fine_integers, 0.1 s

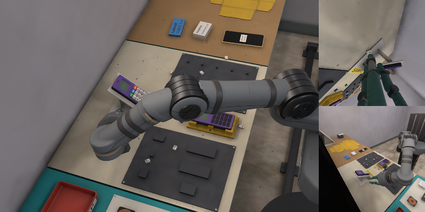R 711 40 835, 25 -74 -63, 97 20 14, 28. Camera 265 735 1830, 27 -59 -76, -94 -34 -7
71084,4002,83514,15174,17465,-5571,2764

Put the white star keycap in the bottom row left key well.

71631,3465,82915,16947,18238,-3952,2549
